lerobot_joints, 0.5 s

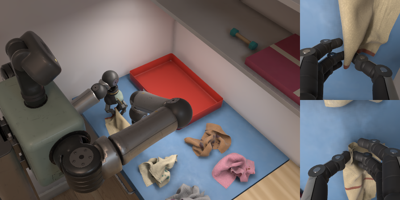R joints 91 2 -122 96 -56 -5 8, 439 28 44, 4 4 -100, -100 9 -3, 0, tips 0 -7 143, 23 22 147, 0 11 144, -23 22 146. L joints 0 3 1 112 9 -110 -14, 458 267 44, 5 1 -100, -100 8 -5, 0, tips 0 6 142, 23 -22 147, 0 -11 144, -23 -21 146. Torso joints 803. Base. Camera -92 -763 1349, 41 55 -73, 81 -59 1
{"right_j1.pos": 90.7, "right_j2.pos": 2.1, "right_j3.pos": -122.1, "right_j4.pos": 96.0, "right_j5.pos": -56.0, "right_j6.pos": -4.8, "right_j7.pos": 8.1, "right_grip.pos": 0, "right_thumb_x.pos": 0.0, "right_thumb_y.pos": -6.9, "right_thumb_z.pos": 143.1, "right_index_x.pos": 23.0, "right_index_y.pos": 22.1, "right_index_z.pos": 146.7, "right_middle_x.pos": 0.0, "right_middle_y.pos": 10.5, "right_middle_z.pos": 143.9, "right_ring_x.pos": -23.0, "right_ring_y.pos": 22.0, "right_ring_z.pos": 146.0, "left_j1.pos": -0.1, "left_j2.pos": 3.2, "left_j3.pos": 0.7, "left_j4.pos": 112.3, "left_j5.pos": 8.7, "left_j6.pos": -109.6, "left_j7.pos": -13.5, "left_grip.pos": 0, "left_thumb_x.pos": 0.0, "left_thumb_y.pos": 6.3, "left_thumb_z.pos": 142.2, "left_index_x.pos": 23.0, "left_index_y.pos": -21.7, "left_index_z.pos": 146.7, "left_middle_x.pos": 0.0, "left_middle_y.pos": -11.4, "left_middle_z.pos": 143.8, "left_ring_x.pos": -23.0, "left_ring_y.pos": -21.5, "left_ring_z.pos": 145.9, "t1.pos": 803.2, "forward.pos": 0.0, "left.pos": 0.0, "turn_left.pos": 0.0}

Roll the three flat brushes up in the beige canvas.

{"right_j1.pos": 91.5, "right_j2.pos": 2.8, "right_j3.pos": -121.6, "right_j4.pos": 97.9, "right_j5.pos": -56.2, "right_j6.pos": -5.9, "right_j7.pos": 8.9, "right_grip.pos": 0, "right_thumb_x.pos": 0.0, "right_thumb_y.pos": 0.9, "right_thumb_z.pos": 139.5, "right_index_x.pos": 23.0, "right_index_y.pos": 22.0, "right_index_z.pos": 146.8, "right_middle_x.pos": 0.0, "right_middle_y.pos": 1.2, "right_middle_z.pos": 140.3, "right_ring_x.pos": -23.0, "right_ring_y.pos": 21.9, "right_ring_z.pos": 146.1, "left_j1.pos": -0.3, "left_j2.pos": 3.3, "left_j3.pos": 0.7, "left_j4.pos": 113.6, "left_j5.pos": 8.7, "left_j6.pos": -109.9, "left_j7.pos": -13.4, "left_grip.pos": 0, "left_thumb_x.pos": 0.0, "left_thumb_y.pos": -0.2, "left_thumb_z.pos": 139.1, "left_index_x.pos": 23.0, "left_index_y.pos": -21.5, "left_index_z.pos": 146.8, "left_middle_x.pos": 0.0, "left_middle_y.pos": -3.9, "left_middle_z.pos": 140.9, "left_ring_x.pos": -23.0, "left_ring_y.pos": -20.9, "left_ring_z.pos": 145.2, "t1.pos": 803.2, "forward.pos": 0.0, "left.pos": 0.0, "turn_left.pos": 0.0}
